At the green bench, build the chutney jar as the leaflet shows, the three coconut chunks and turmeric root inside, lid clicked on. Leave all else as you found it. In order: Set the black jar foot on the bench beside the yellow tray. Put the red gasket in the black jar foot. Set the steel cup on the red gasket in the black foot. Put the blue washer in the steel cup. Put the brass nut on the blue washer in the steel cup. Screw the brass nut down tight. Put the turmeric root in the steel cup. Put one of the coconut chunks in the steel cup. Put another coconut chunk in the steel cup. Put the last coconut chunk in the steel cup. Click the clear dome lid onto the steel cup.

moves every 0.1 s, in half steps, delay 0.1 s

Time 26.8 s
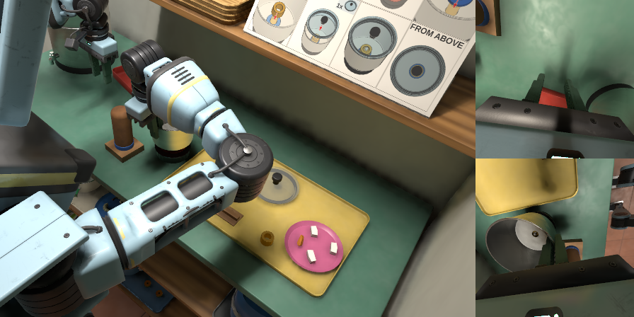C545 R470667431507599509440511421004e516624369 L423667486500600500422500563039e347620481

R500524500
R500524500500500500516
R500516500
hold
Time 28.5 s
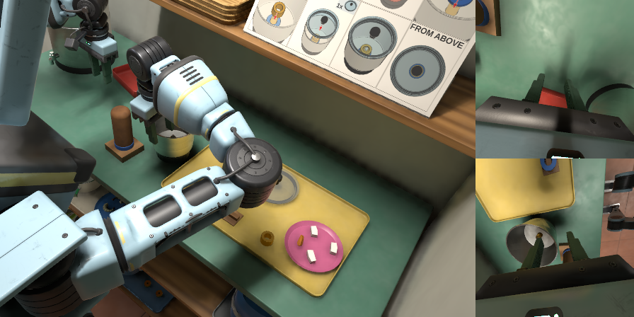C545 R476661425506600508440510421048e519622365 L423666486500600500422500563039e347620481

R573526442491500505500e539522426
R570538445493500504500e533526427
R567548447493500504500e529530425
R560548451496500505500e522528431
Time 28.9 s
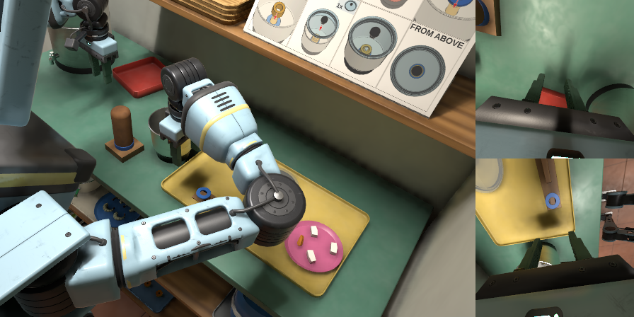C545 R492667413502600503440504420053e528626349 L423666486500600500422500563039e347620481

R548540462496500502500e517522443
R534528475496500502500e509514463
R516514487
R504504495
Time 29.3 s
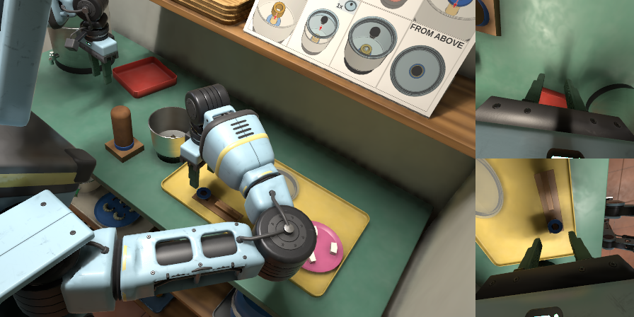C545 R501675405500600500440500420053e531631336 L423667486500600500422500563039e347620481

hold
hold
hold
R502518499
R504534495500500500497
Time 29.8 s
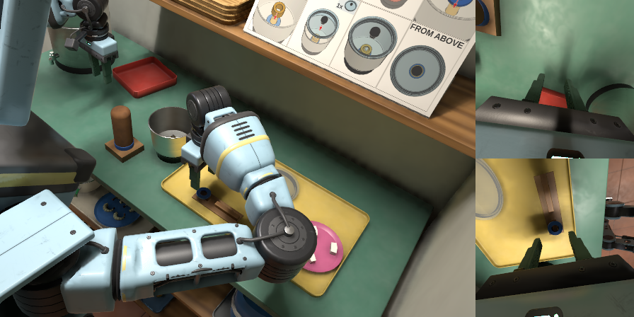C545 R501675405500600500440500420053e531631336 L423667486500600500422500563039e347620481

R504546495
R503546496
R501538497
R500526500
